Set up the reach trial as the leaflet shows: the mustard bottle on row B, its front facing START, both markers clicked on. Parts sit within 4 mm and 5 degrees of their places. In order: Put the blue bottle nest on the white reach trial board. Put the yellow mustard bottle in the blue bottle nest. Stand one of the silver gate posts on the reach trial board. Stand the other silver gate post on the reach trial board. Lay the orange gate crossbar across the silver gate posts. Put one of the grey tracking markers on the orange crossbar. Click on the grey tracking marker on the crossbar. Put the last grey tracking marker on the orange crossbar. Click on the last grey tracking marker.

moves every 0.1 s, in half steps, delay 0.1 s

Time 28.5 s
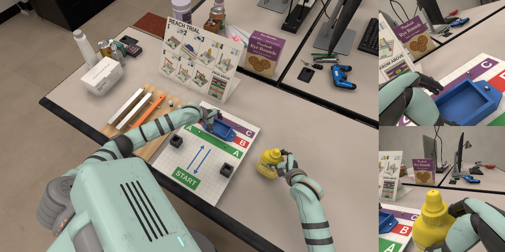C558 R569706342446571545564500577045t510509605i517566605m503567606e581690230 L518725394526595484447500415063t512496604i517421606m503420605e429685346

R440456564500496500500 L414470525500468500500t500493500i500511500m500512500
R435462572502496500500 L412480525500464500500t501493500i500502500m500501500
R433466572502494500500 L412484525500462500500t501482497i500508499m500503499
R433472572 L412486523498462500500t500499500i500503500m500504500
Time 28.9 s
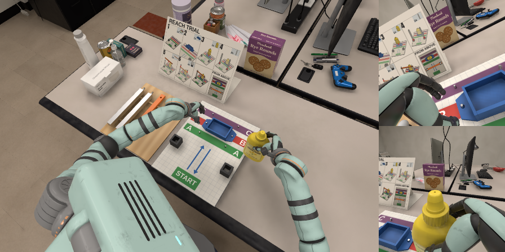C558 R555697357444571543561500579045t510509605i517566605m503567606e578690247 L500719400529595491469501405043t513486604i517431606m503429606e416686346

R431474572500496500500 L410488522498464502500t500492498i500509499m500507499
R431476572500494500500t506541487 L410490524500464502500t500508501i501500500m500504500
R433478572502496500500 L410492524500462500500i500499500
R433484572502496500500 L412494523500462500500
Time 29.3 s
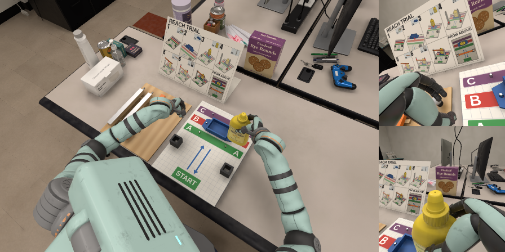C558 R540693374442571541558501581045t510509605i517566605m503567606e571688266 L481717406531595499497500400032t513481604i518437605m503435605e405688343

R433490570 L412494523500462502500
R444502559502498500500 L412494523500462502500e470498492
R457516545502498500500t507541487 L412492523500462502500e470496492
R476524525 L414494523500462502500e476498493
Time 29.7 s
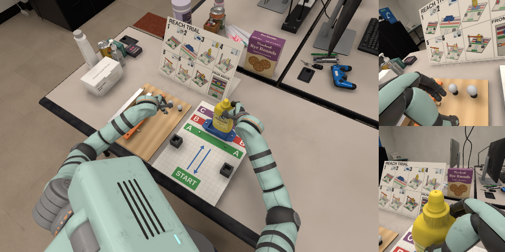C558 R526694389441571539556501583045t510509605i517566605m503567606e560683282 L461716412530595508526500403038t513486604i517435605m503435605e396688340

R494524506 L415494521500462502500e480498493
R502516496500500500500 L415494521500462502500e482498493
L414496523500462502500e486496495
L416498525500462502500
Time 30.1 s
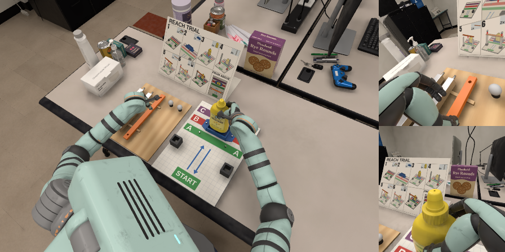C558 R524699391441571539555501583045t512509605i517566605m503566606e556684284 L441716417526595515552499415038t513486604i517435605m503435605e390688338

L414500525500462502500
L414502525502464502500
L418504525502464502500
L426510523500470502500
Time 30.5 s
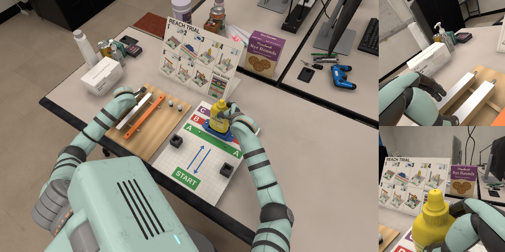C558 R524699392441571539556500583045t512509605i517566605m503566606e556684284 L422717424520596522574500433038t513486604i517435605m503435605e387687337

L438516522500478502500e497488510
L461522518502486502500
L483524511502494500500
L496512504
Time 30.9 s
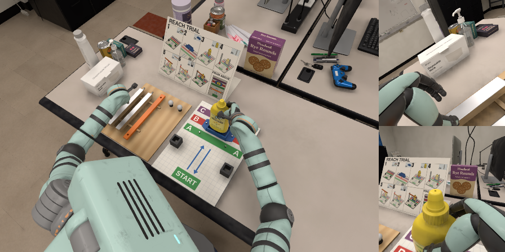C558 R524699392441571539556500583045t512509605i517566605m503566606e556684284 L410722429516596524583500445038t513486604i517435605m503435605e387685338

R500494496 L500500498
hold
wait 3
R502494496 L502494496
R504494494
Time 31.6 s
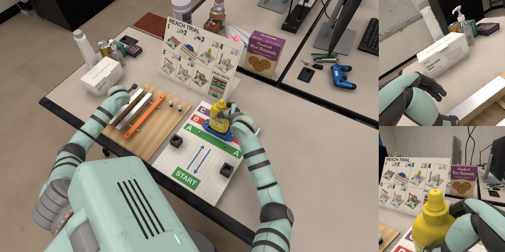C558 R524699392441571539556500583045t512509605i517566605m503566606e556684284 L410723429516596525583500445038t513486604i517435605m503435605e387685338

hold
hold
hold
R500494498
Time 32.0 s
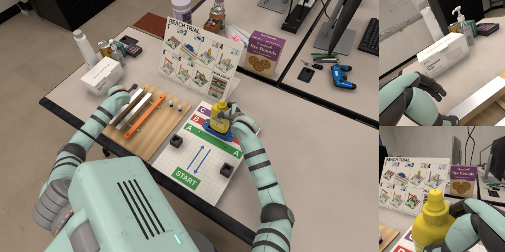C558 R525699391441571539556500583045t512509605i517566605m503566606e556684284 L410723429516596525583500445038t513486604i517435605m503435605e387685338

R500492498500498498500
R500494498500498496500
R500500496
R500504496
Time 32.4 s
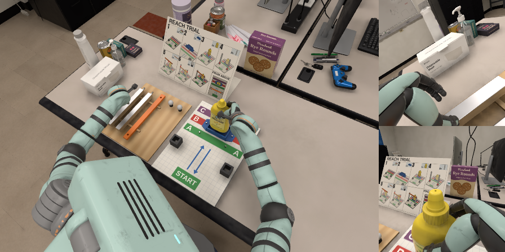C558 R525699392442572538555500584045t512509605i517566605m503566606e556684284 L410723429516596525583500445038t513486604i517435605m503435605e387685338

R500506496
R500506496
R500506496
R500506496
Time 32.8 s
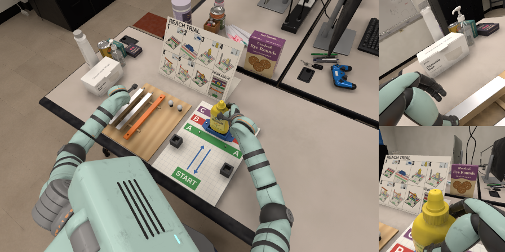C558 R524701392442572538555499584045t512509605i517566605m503566606e556684284 L410723429516596525583500445038t513486604i517435605m503435605e387685338

R502506496
R502504496
R500504496
R500506496
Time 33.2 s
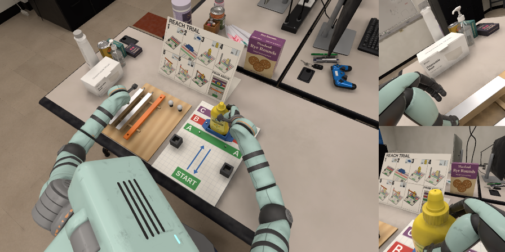C558 R525704392442572538555499584045t512509605i517566605m503566606e555685283 L410723429516596525583500445038t513486604i517435605m503435605e387685338

R500506496
R500504496
hold
hold
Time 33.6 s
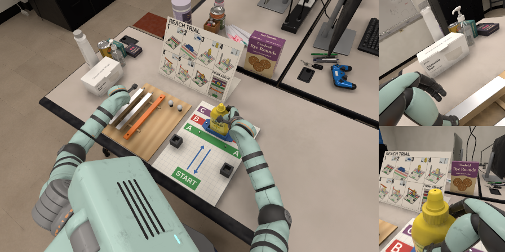C558 R524706392442572538555499584045t513509605i517566605m503566606e555686283 L410723429516596525583500445038t513486604i517435605m503435605e387685338

R500498496t502530493i500480496m501489497 L504506498
Rt500509499i500494499m500497499 L508516501
Rt500499500i500501500m500501500 L508524504500500500500
Rt500499500i500501500m500501500 L508530506
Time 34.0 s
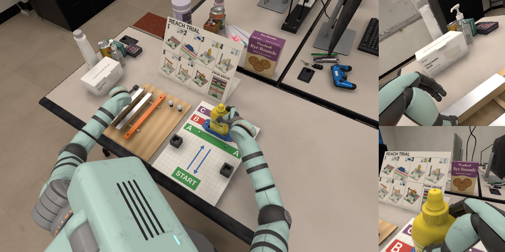C558 R524706391442572539555499584047t513508605i517567605m503567606e555686283 L411726430516596524583500445038t513486604i517435605m503435605e388686339

Rt500499500i500502500m500502500 L508528504
Rt500499500i500502500m500502500 L506520502500500500500
Rt500495499i500506500m500506500 L504512502
Rt500492499i500511500m500510500 L502508500
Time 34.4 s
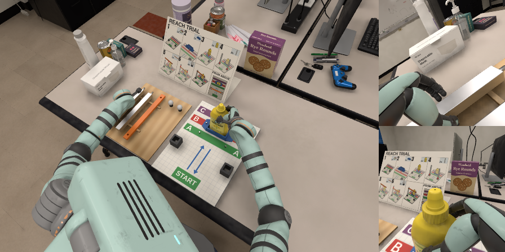C558 R524706391442572538555499584052t513505605i517569605m503569606e555686283 L412732431516596524583500445038t513486604i517435605m503435605e392687340

Rt500492500i500511500m500510500
Rt500496500i501505500m501506500
hold
Rt500501500
Rt500501500 Lt500497500i500502500m500502500
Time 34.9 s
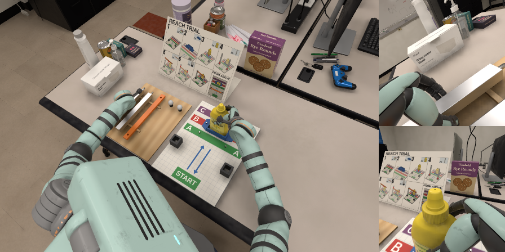C558 R524706391442572538555499584069t513498604i518579605m504580606e555686283 L412734432516596524583500445038t513486604i517435605m503435605e392687340

Lt500495500i500505500m500505500
Lt500495500
Lt500496500i500504500m500505500
Lt500496500i500504500m500505500
Lt500496500i500504500m500505500
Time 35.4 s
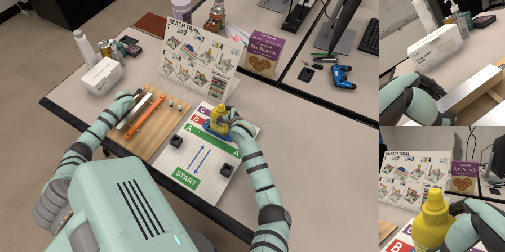C558 R524706391442572538555499584069t513499604i518579605m504580606e555686283 L412734432516596524583500445028t513481604i517440605m503440605e392687340

Lt500496500i500504500m500505500
Lt500502500i500504500m500502500
Lt500499500i500501500m500501500
Lt500493498i500503499m500502499
Lt501485496i500506498m500504498
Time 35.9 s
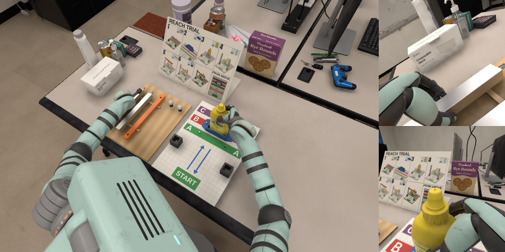C558 R524706391442572538555499584069t513499604i518579605m504580606e555686283 L412733432516596524583500445022t513479604i517445605m503445605e392687340

Lt501482495i500509497m501505498
R502494496 L500494498
R511484491 L500482498m500506498
R523470483 L502466496m500506498
R536454474 L513448489500502498500
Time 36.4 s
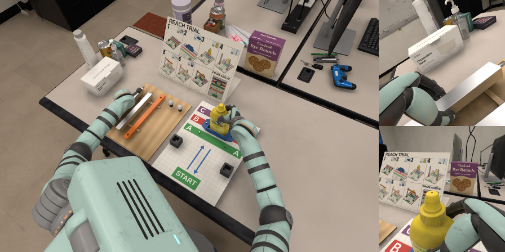C558 R526704391442572538555499584069t513499604i518579605m504580606e556686282 L412731432516596524583500445020t513477604i518445605m503444605e392687340

R544444463 L523434479500504494500e490492501
R548444443 L542432467501510488500e484498493
R549452425 L561440452501516480500e487510485
R547460415 L570450444502520474500e489516479
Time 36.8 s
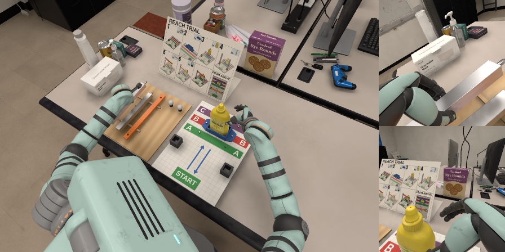C558 R536693381442572539555499583069t513499604i518579605m504580606e565685276 L420719426524594524580495440020t513477604i518445605m504444605e389686339

R544466409 L572458444500522472500e491514479
R540472406 L572462444500522472500
R540476406 L576464443502524472500
R540478404 L576468443502524472500
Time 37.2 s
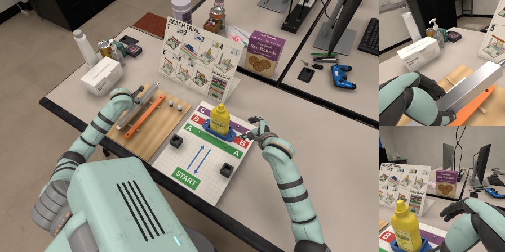C558 R546686361443572539555499583069t513499604i518579605m504580606e576686261 L436710414546586519566481428020t513477604i518445605m504444605e387690334

R538478402 L576470443500524470500
R536478402 L576470441500522470500
R536480404 L578472441502522472500
R536482404 L578474443502524470500
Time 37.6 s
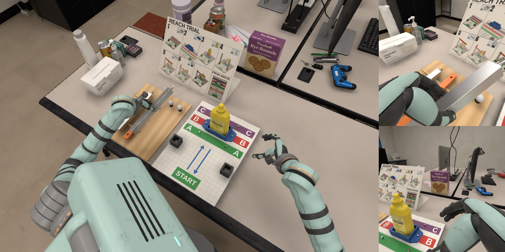C558 R554682340443572539555499583069t513499604i518579605m504580606e585683241 L454703402566574511548470418020t513477604i518445605m504444605e387694329

R536484402 L578476443500524470500
R538488402e505472392 L578476443500524470500
R536492404e491476393 L578476443502524470500t503485496
R531500416e482480405 L576478443502522472500
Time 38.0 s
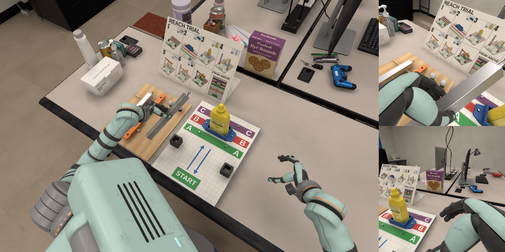C558 R563679318442572539555499583069t513499604i518579605m504580606e589677217 L472698389582558498525463411020t513477604i518445605m504444605e391699326

R526506430e477488422 L576478443502522472500
R517516451 L578478443500522470500
R510520473 L578478445500522470500
R505512488 L578480445502524472500
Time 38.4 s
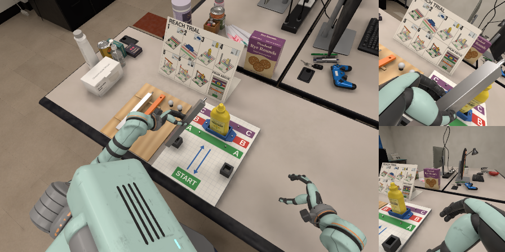C558 R568681306442572539555499584069t513499604i518579605m504580606e584674199 L488694378590542486504461408020t514477604i518445605m504445605e399704322

L578482445502524472500
L578482443502522470500
R498498498 L578482443502522470500
L578482443502522472500
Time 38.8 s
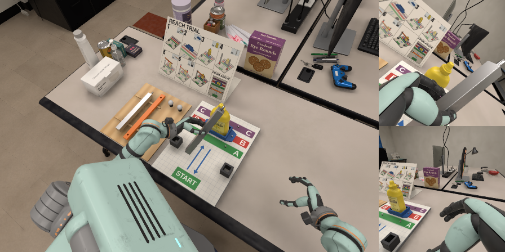C558 R569683304442572538555499584069t513499604i518579605m504580606e583675197 L508689363593519469477465409020t514477604i518445605m504445605e408708318

L580484443502522472500
L580488443502522472500
L578492443502520472500e538496508
L569498448501516480500e527492516
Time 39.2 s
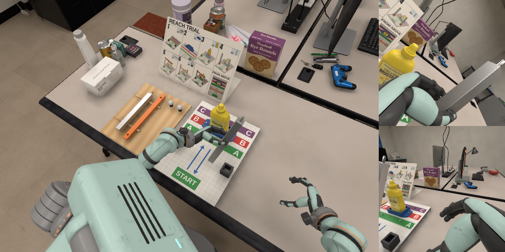C558 R569683304442572538555500584069t513499604i518579605m504580606e583675197 L527685350588501453455474415020t514477604i518445605m504445605e419710315

L555508459501510488500e523490517
L532518476e509494511
L511526491e500500502
L500518496e498500500
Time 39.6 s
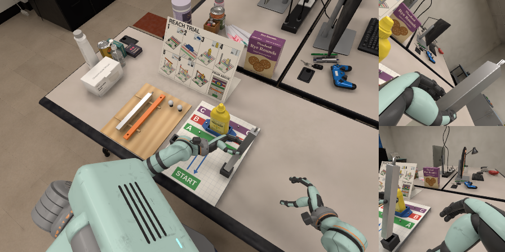C558 R569683304442572538555500584069t513499604i518579605m504580606e583675197 L537688343585494448448478417020t514477604i518445605m504445605e423709318

hold
hold
hold
hold
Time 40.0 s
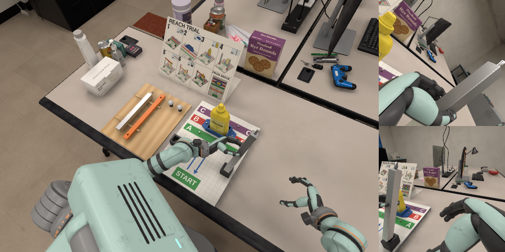C558 R569683304442572539555500584069t513499604i518579605m504580606e583675197 L537690343585494448448478417020t514477604i518445605m504445605e423709318

hold
R494496502 L494496500
hold
R496498500
L498496500
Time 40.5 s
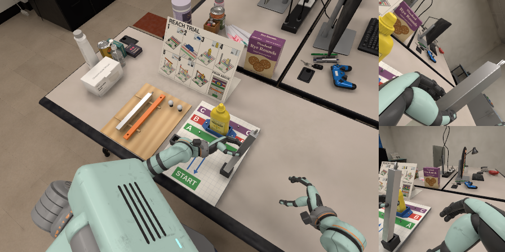C558 R568683305442572539555500584069t513499604i518579605m504580606e583675197 L537690343585494448448478417020t514477604i518445605m504445605e422709318

hold
hold
L496496500504500502500
L496498500510500505500t500485496
L498502500
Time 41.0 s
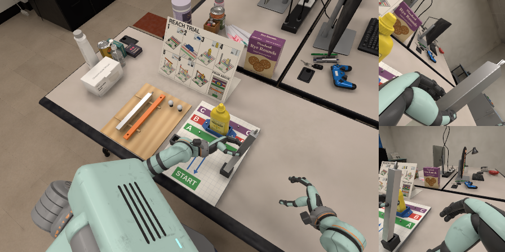C558 R568683305442572539555500584069t513499604i518579605m504580606e583675197 L537690343585495448448478417020t514477604i518445605m504445605e422709318

L498506498
L498508498
L498506500
L500502504
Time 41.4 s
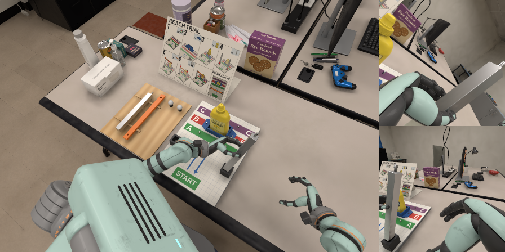C558 R568683305442572539555500584069t513499604i518579605m504580606e583675197 L537692343585498448449480417020t513477604i518445605m504445605e422709318

L502500506
L504498506
L506496504
L508496501
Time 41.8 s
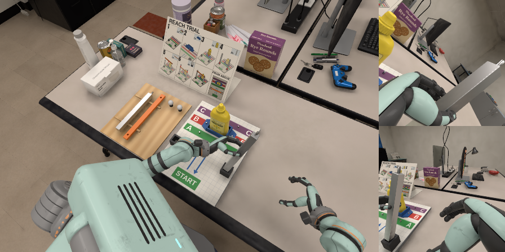C558 R568683305442572539555500584069t513499604i518579605m504580606e583675197 L538693344585498448449480417020t513477604i518445605m504445605e422708319

L506496496
L504496494
L502496492
L496498494502500496500
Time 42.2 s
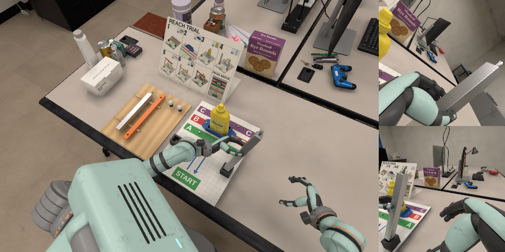C558 R568683305442572539555500584069t513499604i518579605m504580606e583675197 L540693344585498448449480417020t514478604i518445605m503445605e424708319

L490498495502500492500
L486498497503500490500
L486498499503500490500
L486500497501500490500
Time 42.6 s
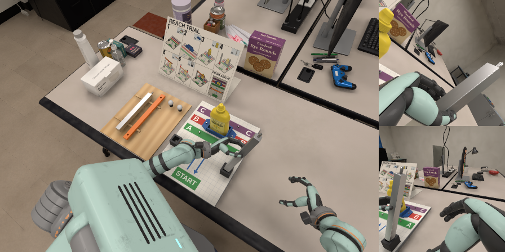C558 R568683305442572539555500584069t513499604i518579605m504580606e583675197 L539693343585495448448484416020t514478604i518445605m503445605e422708319

L486500497501500492500
L486498497502500492500
L488498497503502490500e485496511
L486498499502500492500e488496507
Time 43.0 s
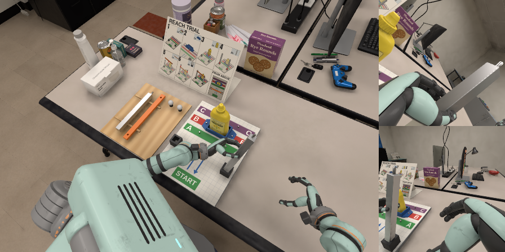C558 R568683305442572539555500584069t513499604i518579605m504580606e583675197 L536694343585490448447488416020t514478604i518445605m503445605e418707321

L486498497501500492500e490498503
L486500497501500492500e492502498
L488500499501500492500e495506490
L488500497501500492500e499510482
